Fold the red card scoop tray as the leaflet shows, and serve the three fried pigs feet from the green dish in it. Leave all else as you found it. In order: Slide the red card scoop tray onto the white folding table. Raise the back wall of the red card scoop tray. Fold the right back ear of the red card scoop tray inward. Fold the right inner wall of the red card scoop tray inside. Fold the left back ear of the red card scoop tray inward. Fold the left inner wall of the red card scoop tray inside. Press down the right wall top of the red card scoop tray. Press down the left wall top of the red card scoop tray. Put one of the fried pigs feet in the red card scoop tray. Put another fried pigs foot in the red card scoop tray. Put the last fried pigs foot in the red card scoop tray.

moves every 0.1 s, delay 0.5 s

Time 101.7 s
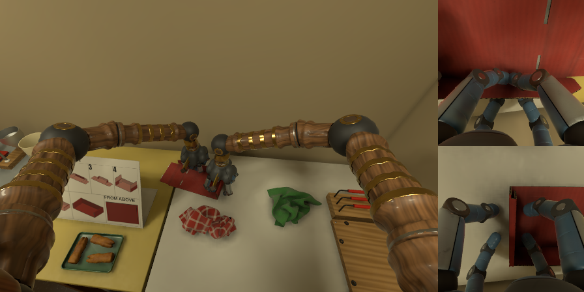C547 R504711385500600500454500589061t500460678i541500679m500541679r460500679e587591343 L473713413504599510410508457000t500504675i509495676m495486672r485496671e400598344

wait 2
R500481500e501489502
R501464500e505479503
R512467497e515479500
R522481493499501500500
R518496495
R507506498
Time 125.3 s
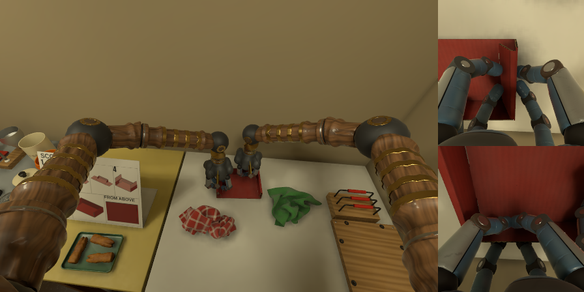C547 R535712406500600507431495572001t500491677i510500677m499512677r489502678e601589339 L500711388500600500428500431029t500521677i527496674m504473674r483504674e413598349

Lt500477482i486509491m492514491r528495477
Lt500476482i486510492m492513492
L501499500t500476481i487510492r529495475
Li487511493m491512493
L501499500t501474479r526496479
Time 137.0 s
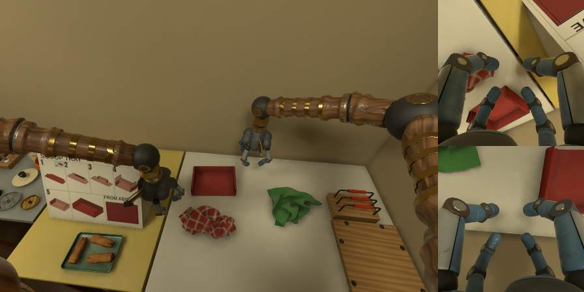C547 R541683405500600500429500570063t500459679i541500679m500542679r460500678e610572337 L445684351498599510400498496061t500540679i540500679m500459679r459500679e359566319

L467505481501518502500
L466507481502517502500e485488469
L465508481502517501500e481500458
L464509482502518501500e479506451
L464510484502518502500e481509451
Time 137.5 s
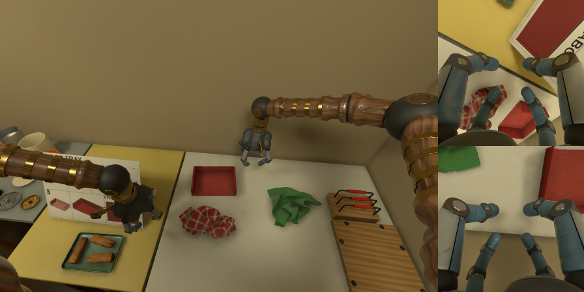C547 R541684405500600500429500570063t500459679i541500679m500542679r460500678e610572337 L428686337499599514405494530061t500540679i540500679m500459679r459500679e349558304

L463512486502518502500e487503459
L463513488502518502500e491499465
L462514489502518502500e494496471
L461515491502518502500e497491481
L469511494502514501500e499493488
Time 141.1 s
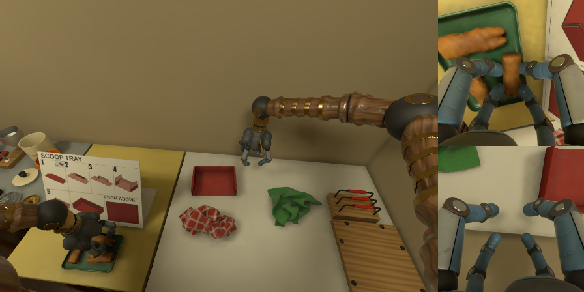C547 R542683406500600500429500570063t500459679i541500679m500542679r460500678e610572337 L386709322503599512449492586040t500531676i529499675m501472676r469501676e333561266

Lr505498498
L500502499t500500501i500502501m498501500r502498500
L500501499t500505502i506502502m498494502r496498502
L500503499t500508503i511502503m498489503r492498503
L500504499t500508502i511502503m498489503r491498503
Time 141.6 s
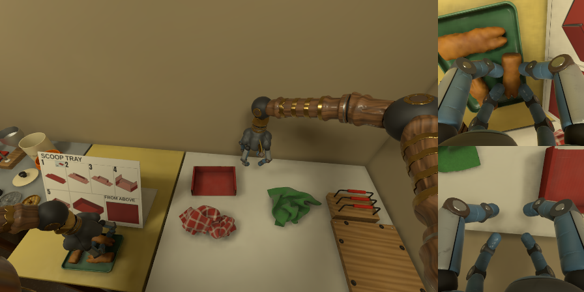C547 R541684406500600500429500570063t500459679i541500679m500542679r460500678e610573338 L386710323503599512450491586039t500531676i528498675m502472675r469502676e332564263

Lt500506502i509502502m499489503r492499502
L501502498t500502501i503501501m499488504r497500501
Lm499488504
Lt500499500m499487504r501500500
Lm500488503
hold
Lm500489503
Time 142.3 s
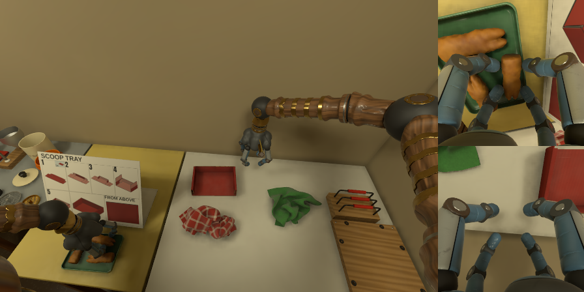C547 R542684406500600500429500570063t500459679i541500679m500542679r460500678e610573338 L386710323504599511450492586053t500540679i539500678m500467677r461500679e333564264

hold
Lt500496500i497500500m500497502r503500500
Lt500494500i495500500m501504500r505500500
Lt500494500m501505500r505500500
Lt500494500i495500500m501505500r505500500
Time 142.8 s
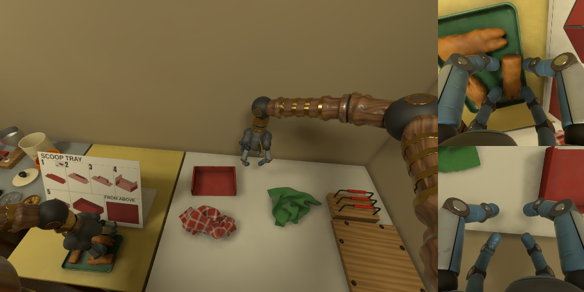C547 R542684406500600500429500570063t500459679i541500679m500542679r460500678e610573338 L386710323504599511449493586059t500540679i540500679m499461679r461500679e333564265

Lt500499499i499500500m500505500r505499500
Lm500505500r505499500
Lt500496498i498500499m500501499r501499499
Lt500492498i493500498m501505498r505499498
Lt500489496i488500495m501510495r510499495
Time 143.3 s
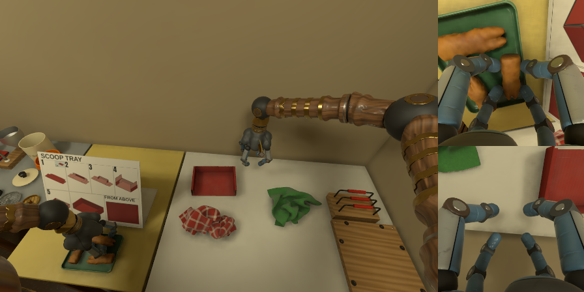C547 R542684406500600500429500570063t500459679i541500679m500542679r460500678e610573338 L386710323504599511450492586049t500534680i536500679m500466679r464501679e333564264

Lt500487495i485501494m501513494r513500494
L500498498i488502495m500513494
L500490497m498511496
L500481498i492505496m496510496r510497496
L501475499
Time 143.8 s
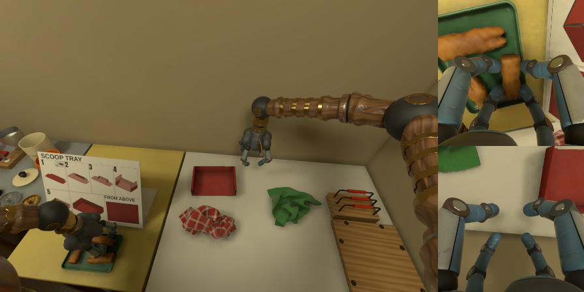C547 R541684406500600500429500570063t500459679i541500679m500542679r460500678e610573338 L386710323504599512450492586047t500534679i534499679m500468679r466500679e332565264

L502474499i491507497
L501483499
Li491508497m495510496r509496497
hold
hold
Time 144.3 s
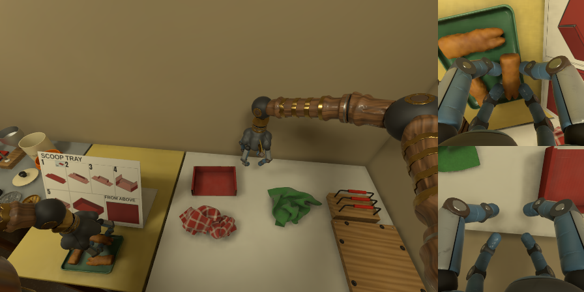C547 R542683405500600500429500570063t500459679i541500679m500542679r460500678e611572337 L386705322503599512449491586041t500531679i531497677m502470678r470503677e333561263

Li491508496m494510496r509495496
hold
L501498498i491509496r510494496
R502499499
hold
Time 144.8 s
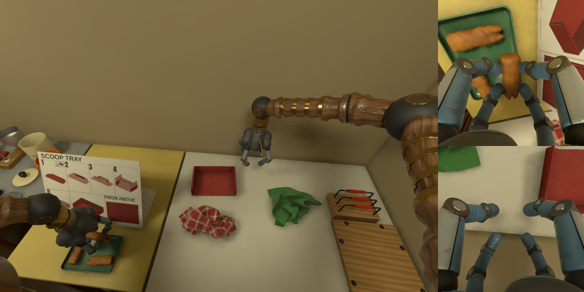C547 R542684406500600500429500570063t500459679i541500679m500542679r460500678e610572337 L386700322503599512449491586041t500531679i531498678m502470678r470502678e333554263

Lm493510496
R501500498
Lm492510495r510493496
L511494501500496500500
R501499499 L529486504501488500500
L541482507501483501500
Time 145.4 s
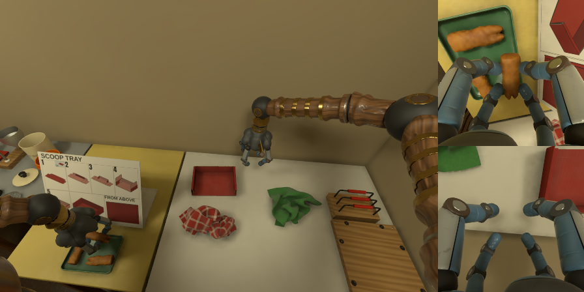C547 R542684406500600500429500570063t500459679i541500679m500542679r460500678e611572337 L386700322503599512449491586042t500531679i531498678m502470678r470502678e333554262

L545482510501482501500
L544483512501482501500
L543485513501482501500
L543488514501482501500
L542490515501482500500
L541492516501481500500m491511495r510492495
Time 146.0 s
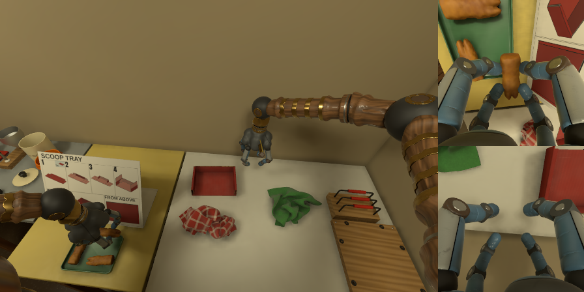C547 R542684406500600500429500570063t500459679i541500679m500542679r460500678e611573338 L398694325500599513434490575042t500531679i531498678m502470678r470502678e333559264

L541495516501481501500
L540497518501482501500
L540499520501482501500
L540501522501482501500
L539502524501482500500
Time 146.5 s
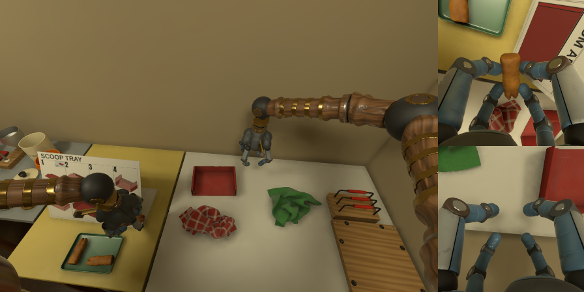C547 R542684405500600500429500570063t500459679i541500679m500542679r460500678e611573337 L420687333495599514413489547042t500531679i531498678m502470678r470502678e337575280

L537502526501482500500
L536502527501482501500
L535503529501482501500
L533504530502482501500e538516531
L530505532502483501500e537513528
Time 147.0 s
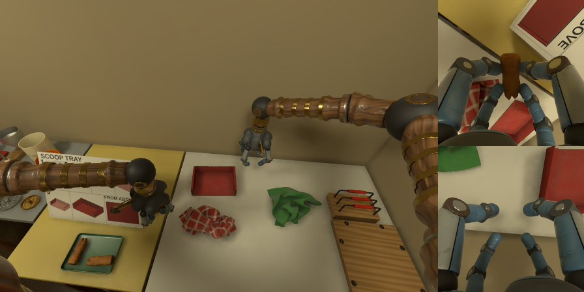C547 R542684405500600500429500570063t500459679i541500679m500542679r460500678e610572337 L441687345488599512402487514042t500531679i531498678m501470678r470502678e351593304

L528506534502483501500e537514525
L527508534502482500500e538514522
L526509534502482500500e538512520
L527510534502482500500e540511519
L527511534502482500500
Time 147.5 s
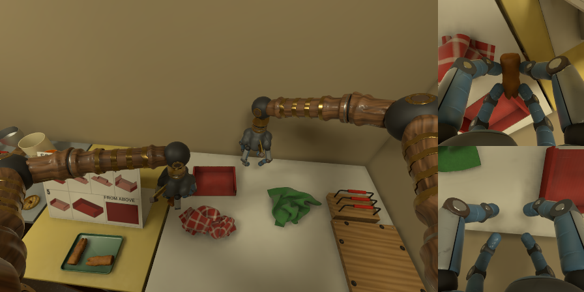C547 R541684405500600500429500570063t500459679i541500679m500542679r460500678e610572337 L460689361483598508403485479042t500531679i531498678m501470678r470502678e371605322

L527512534502482500500
L526513533502482501500
L520510525502486500500
L509504511
hold
